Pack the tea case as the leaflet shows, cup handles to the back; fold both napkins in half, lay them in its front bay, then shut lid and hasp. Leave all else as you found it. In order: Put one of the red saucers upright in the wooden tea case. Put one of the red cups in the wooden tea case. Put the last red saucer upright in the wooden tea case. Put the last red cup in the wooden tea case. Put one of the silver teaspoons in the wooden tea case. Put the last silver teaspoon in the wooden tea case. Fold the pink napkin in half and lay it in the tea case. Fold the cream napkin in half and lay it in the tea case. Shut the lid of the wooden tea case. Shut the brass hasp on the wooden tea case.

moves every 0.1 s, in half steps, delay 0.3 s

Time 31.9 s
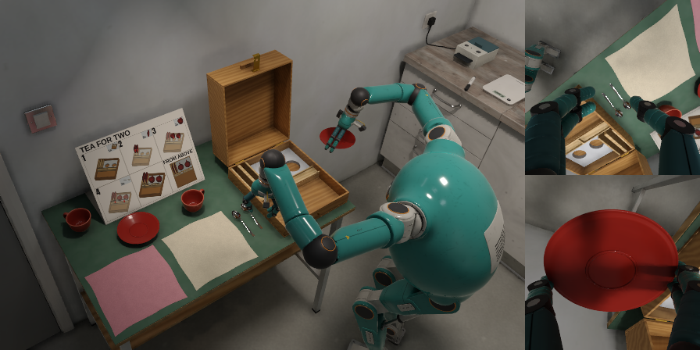C545 R593836652479598503448491415126t500417641i512581642m488579643e669798680 L514807522490599506401490503045t500531646i512470647m488470647e553769454

R429468461457536498500
R422476458459534498500
R417484453461534498500
R415490450463532499500
R415494450463530499500
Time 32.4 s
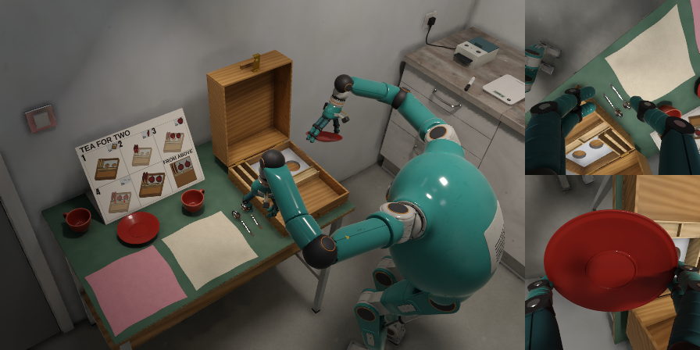C545 R574825641476593471423464447126t500417641i512581642m488579643e652802676 L514807522490599506401490503045t500531646i512470647m488470647e553769454

R415498450463530499500
R415498450465532499500
R415500450465532499500i500494503e457520468
R415502450464532501500
R415502450464532501500
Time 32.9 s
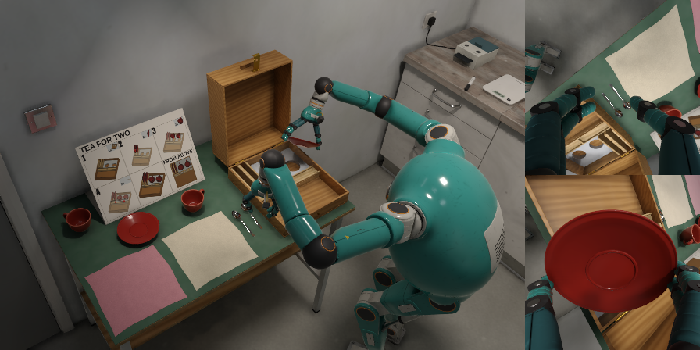C545 R550823626466578448412454488126t500417641i512581642m488579643e636809666 L514807522490599506401490503045t500531646i512470647m488470647e553769454

R415500452463532499500
R417500451461534500500
R426498454457538500500
R433496458457540498500
R440492463457538498500
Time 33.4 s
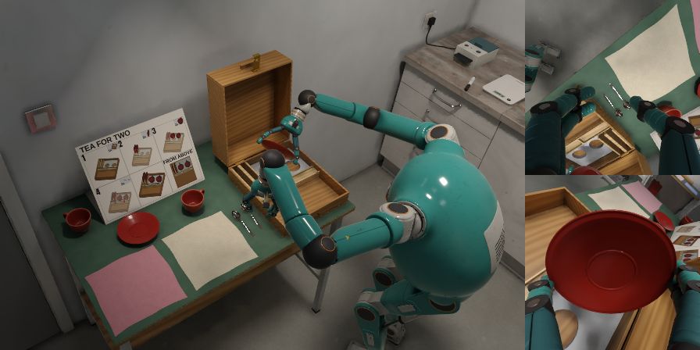C545 R526823612450558436414460531126t500417641i512581642m488579643e624815655 L514807522490599506401490503045t500531646i512470647m488470647e553769454

R444492466457538500500
R449500467462534501500
R455506470470528502500e490522469
R465520476482516500500
R476530482
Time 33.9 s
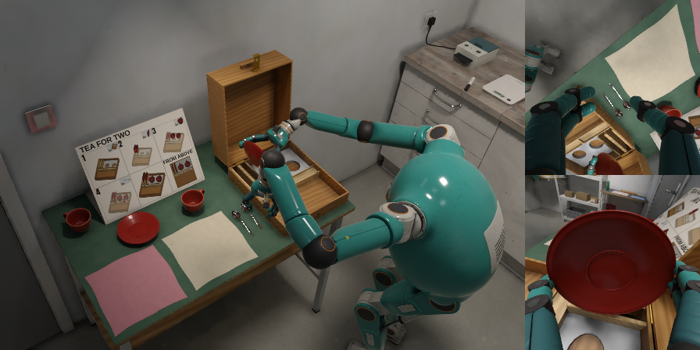C545 R508821601428533439432483571126t500417641i512581642m488579643e620825645 L514807522490599506401490503045t500531646i512470647m488470647e553769454

R488524490
hold
Ri500495502
hold
hold
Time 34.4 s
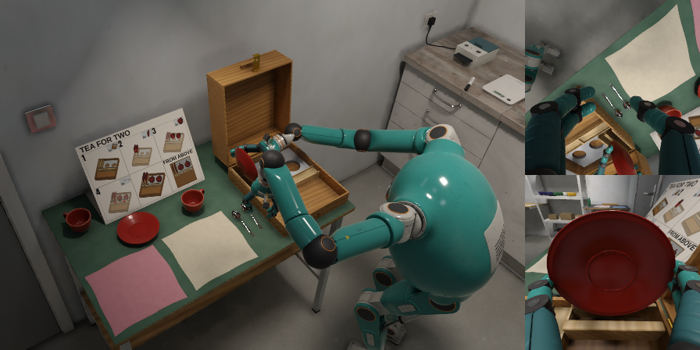C545 R500826596423527442439492579126t500417641i512581642m488579643e618827639 L514808522490599506401490503045t500531646i512470647m488470647e553769454

hold
R503502504497500507500
R505506507494500509500
R508518509493500507500
R508524509495500507500
R505530505
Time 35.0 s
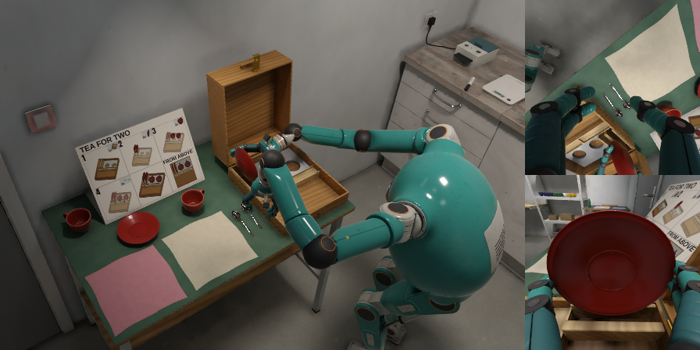C545 R501826596422524442439491579126t500417641i512581642m488579643e619830639 L514808522490599506401490503045t500531646i512470647m488470647e553769454

R504528501
R502520502
hold
hold
hold
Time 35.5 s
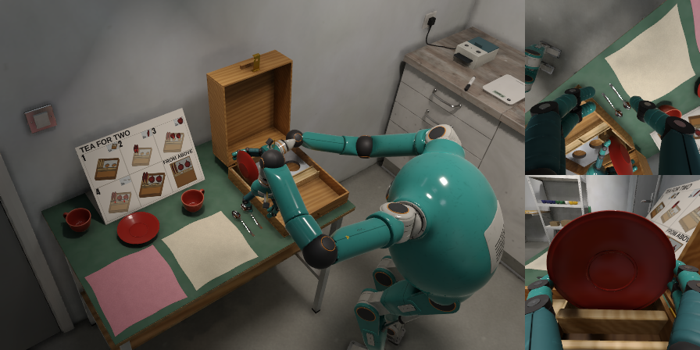C545 R502833598421519442439491579126t500417641i512581642m488579643e622835637 L514808522490599506401490503045t500531646i512470647m488470647e553769454

R500502500
R500506500i500496502
R502510500
R502510500
R500510498
R500510498
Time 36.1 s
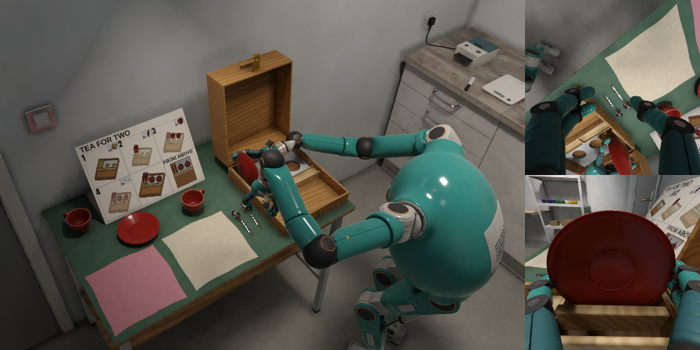C545 R502834598421519442439491579126t500417641i512581642m488579643e622836637 L514807522490599506401490503045t500531646i512470647m488470647e553769454

R500510500
R500510500
R500510500
R500510500
R500510498
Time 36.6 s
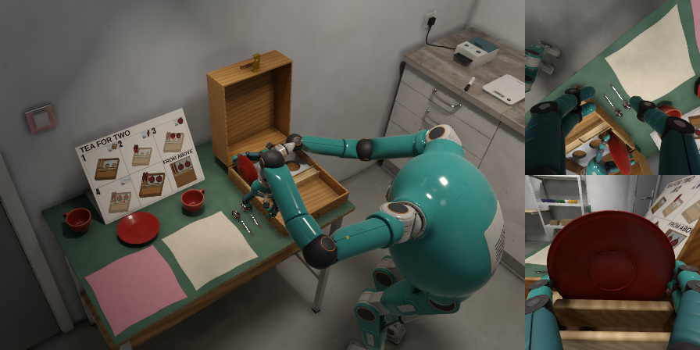C545 R502838598421519442439491579126t500417641i512581642m488579643e622837636 L514808522490599506401490503045t500531646i512470647m488470647e553769454

R500514498
R500500500
hold
R500500500
hold
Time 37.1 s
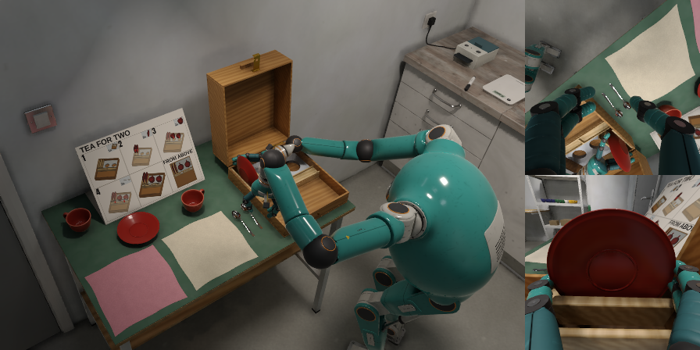C545 R502839598421518442440491579126t500417641i512581642m488579643e622837635 L514807522490599506401490503045t500531646i512470647m488470647e553769454

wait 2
Rt500508504i500498501m500490504
Rt500501501i500499500m500498501
Rt500499499i500501499m500501499
Rt500498498i500503498m500502498
Rt500497497i500504497m500503497
Rt500494495i500507495m500507495
Rt500494496m500508495
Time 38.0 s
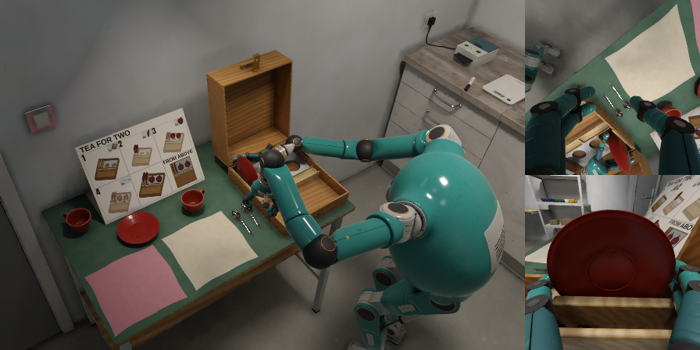C545 R502839598421519442439491579126t500415640i512583641m488581642e622837635 L514807522490599506401490503045t500531646i512470647m488470647e553769454

hold
Rm500504498
hold
hold
R514496511 L504504520498508498500t500506500i500494500m500494500
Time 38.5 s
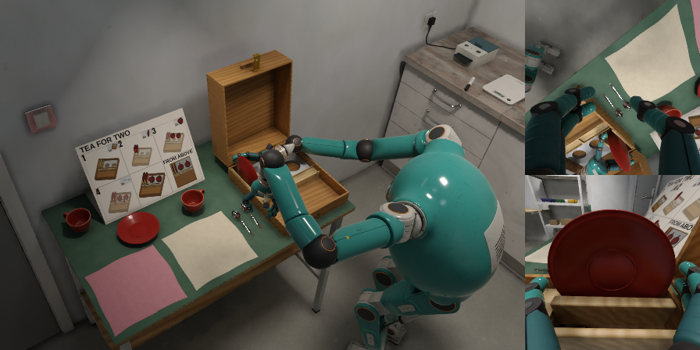C545 R502839598421519442439491579126t500409635i512590636m488589636e622837635 L514807522490599506401490503045t500531646i512470647m488470647e553769454

R529488523 L508510541498518498500t500504500i500496500m500496500
R534478528 L512514563495528497500t500511500i500489500m500488500
R531464524 L515518577495536495500t500517500i500483500m500482500
R526442519 L517520586495538495500t500524500i500476500m500476500
R523424514502496500500 L517520588493540495500
R524436506518486498500 L517520586493540495500t500511499
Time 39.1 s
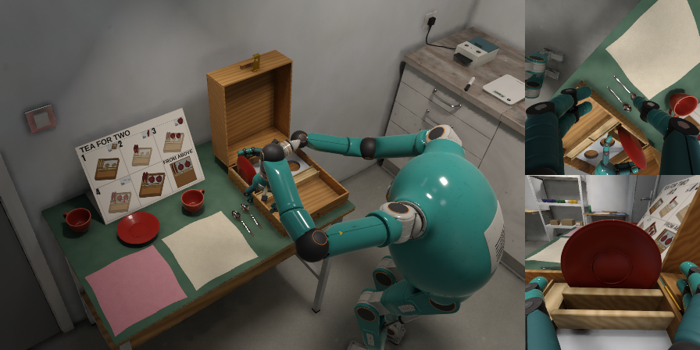C545 R509834603421519442440491579126t500409635i512590636m488590636e628838642 L516810535494600505403493524065t500542646i512460647m488459647e546771465

R524462499538474495500 L516518580495536497500
R527480493547468493500 L512514563497528496500e484502562
R529488490548466495500 L509510543498520498500
R528490488548466495500 L506506521
R524490489549466492500 L501502506500502500500
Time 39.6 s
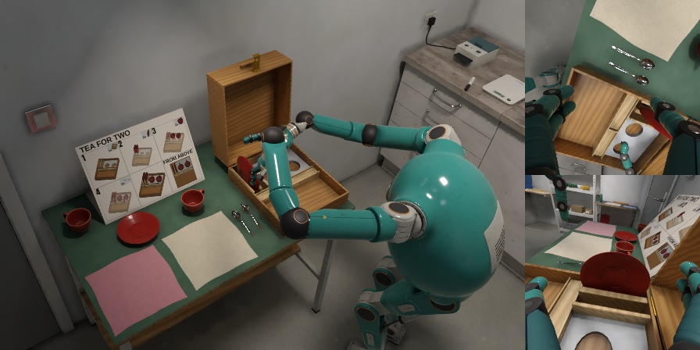C545 R516821604432536436427476564126t500409635i512590636m488590636e626825651 L521816557500600500417499555101t500560645i512441647m488441647e538775486

R524492487549468492500 L500500500
R526492487549468492500
R528492488549466492500
R528492486550466494500
R527494484548468495500
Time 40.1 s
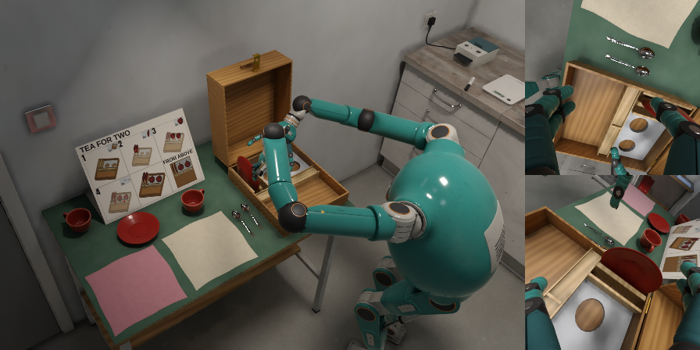C545 R524819601455569443411460522126t500409635i512590636m488590636e618807651 L521816560500600500419500559102t500560645i512441647m488441647e537775489

R527492484547468493500e475440476
R526492487549468492500e476440472
R526494487550468494500e477450468
R527494484548466495500e479452467
R529494484547468493500e479456463
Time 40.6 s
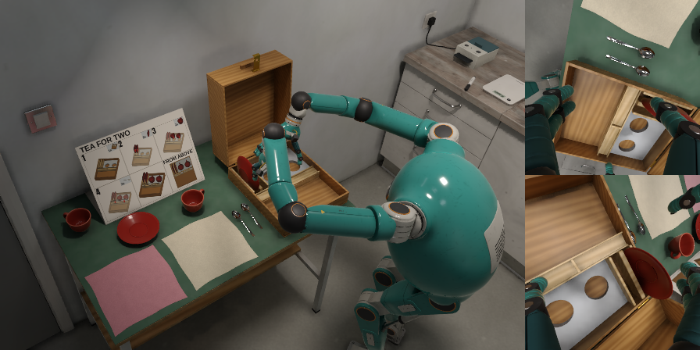C545 R533818598473592471410466475126t500409635i512590636m488590636e611791645 L521816560500600500419500559102t500560645i512441647m488441647e537775489

R529496484547470493500
R527494484546470495500
R520496488536476495500e491462473
R515498491526482497500e497460482
R507500496514492497500e500474490
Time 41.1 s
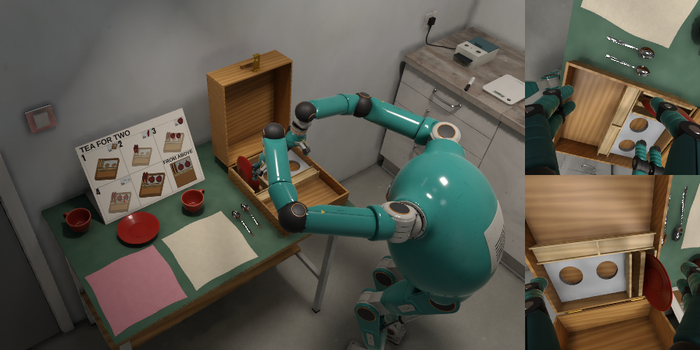C545 R541817595482598508422490438126t500409635i512590636m488590636e606780636 L521816560500600500419500559102t500560645i512441647m488441647e537775489

R502498500504498499500e499494496
Re500500500
hold
R500500500
hold
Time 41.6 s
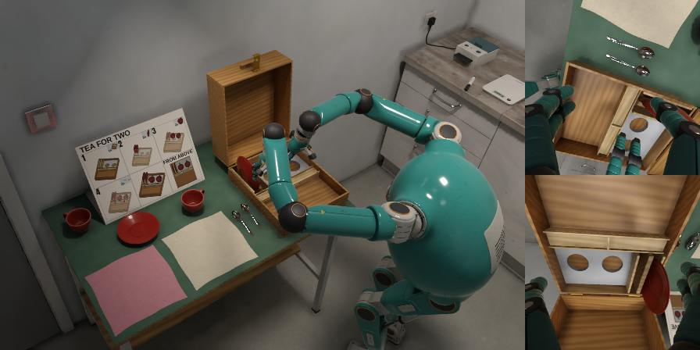C545 R543816594482597519427500431126t500409635i512590636m488590636e606775633 L521816560500600500419500559102t500560645i512441647m488441647e537775489

B500501500
B501503499
B502505498
B502507498
B502508498
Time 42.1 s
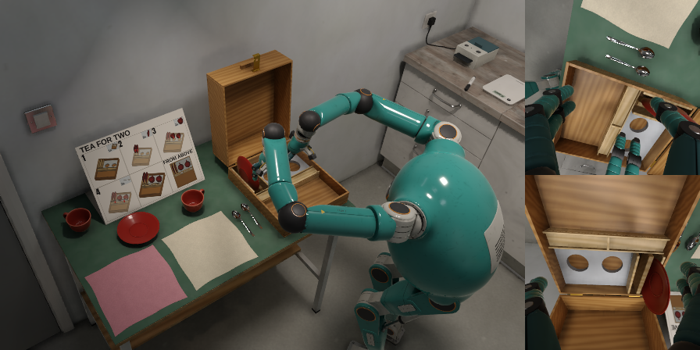C545 R542816594482597519427500432126t500409635i512590636m488590636e605775633 L521816560500600500419500559102t500560645i512441647m488441647e537775489

B503510497
B504512496
B504515496
B504517496
B505518495
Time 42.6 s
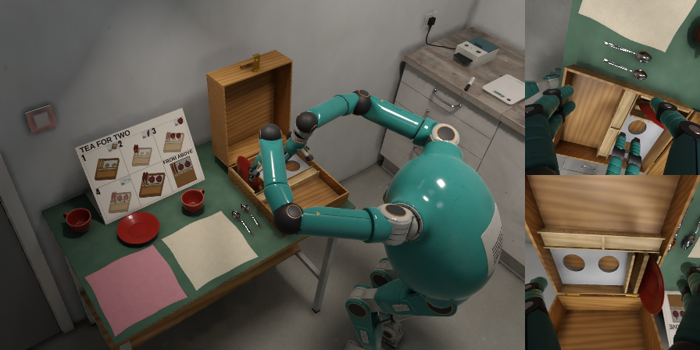C545 R539816592482597519426500432126t500409635i512590636m488590636e602775630 L517816558500600500420500560102t500560645i512441647m488441647e532775487

B506519494
B506521493
B507523493
B507524493
B507526493
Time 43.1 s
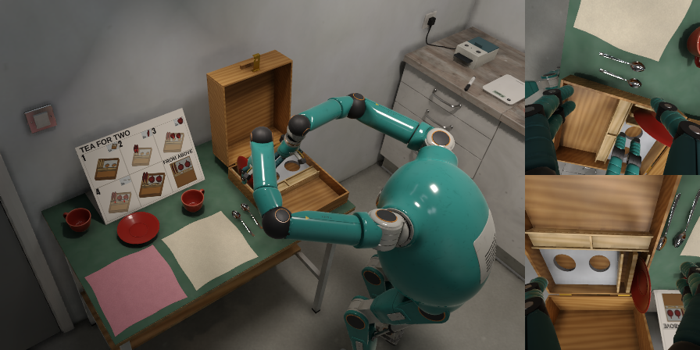C545 R532817587483597519425500434126t500409635i512590636m488590636e596775624 L510816554500600500421500561102t500560645i512441647m488441647e523775482

B508527492
B509529491
B509530491
B509531491
B509532491
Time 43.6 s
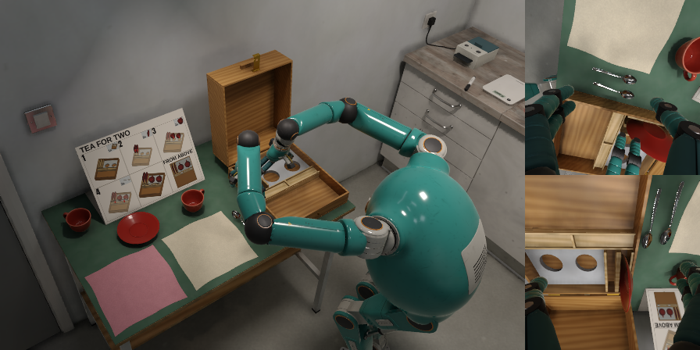C545 R521816581483597520423500437126t500409635i512590636m488590636e588775616 L497816548500600500423500564102t500560645i512441647m488441647e510775476

B510534490
R500500500 B510535490
B511535490
B511536489
B511537489
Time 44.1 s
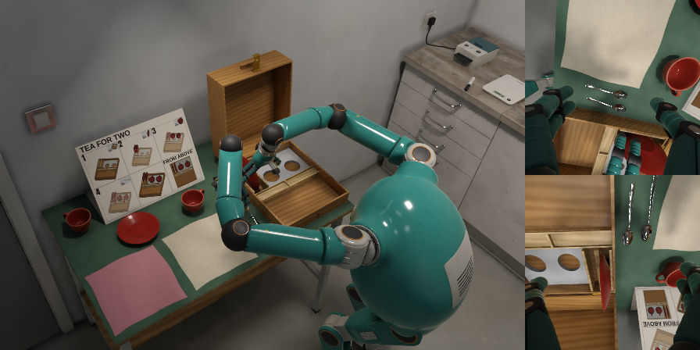C545 R510816574484597520421500439126t500409635i512590636m488590636e576775606 L485816542500600500425500566102t500560645i512441647m488441647e494775469

B511538489
B511538489
B511539488
B512539488
B512539489
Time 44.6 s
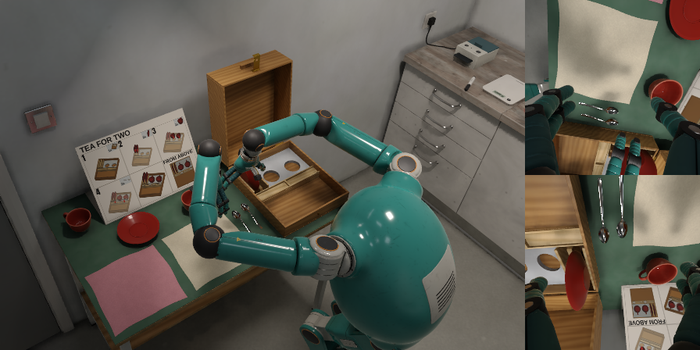C545 R495816566485597521418500443126t500409635i512590636m488590636e563775596 L469816535500600500428500570102t500560645i512441647m488441647e475775463

B512540489
B512540488
B512540488
B511540489
B511540489
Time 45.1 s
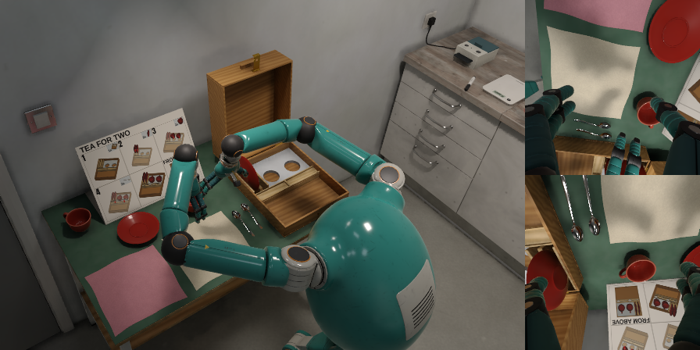C545 R479816559486597522416500446126t500409635i512590636m488590636e548775586 L451816529500600500431500573102t500560645i512441647m488441647e454775456

B512539488
B512539488
B511538489
B511538489
B511537489
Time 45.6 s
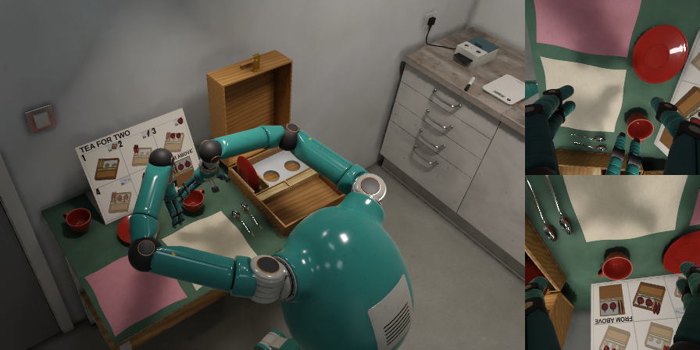C545 R463816552487597522413500450126t500409635i512590636m488590636e533775576 L434816524500600500435500576102t500560645i512441647m488441647e433775451

B511536489
B511536490
B510535490
B510534490
B510533490
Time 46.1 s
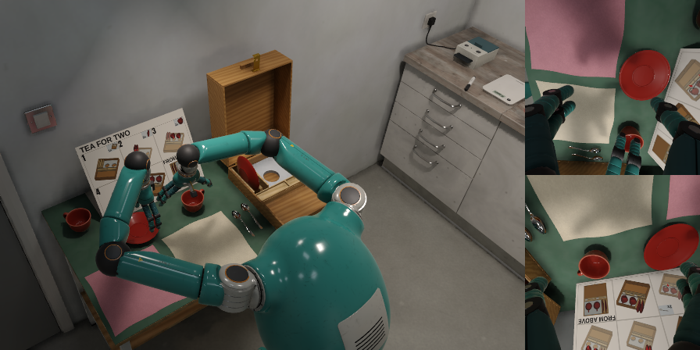C545 R447816547488597523411500454126t500409635i512590636m488590636e519775567 L417816519500600500438500578102t500560645i512441647m488441647e413775447

B509531491
B509530491
B508529491
B508528492
B508526493
